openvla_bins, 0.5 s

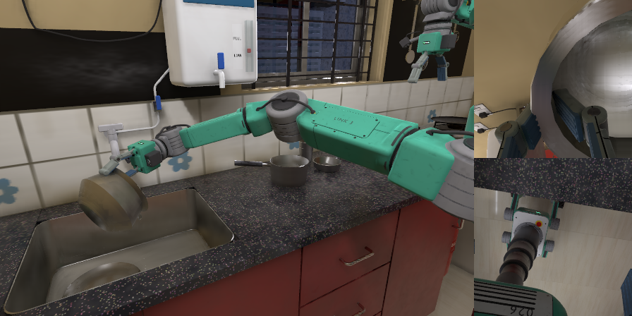R 573 -229 799, 4 95 31, 92 -16 37, 116. L -299 39 610, -54 40 -74, 11 91 41, 4. Camera 1286, -3 -95 -31

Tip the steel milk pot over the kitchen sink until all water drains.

128 128 128 128 128 128 255 146 108 147 67 118 167 0
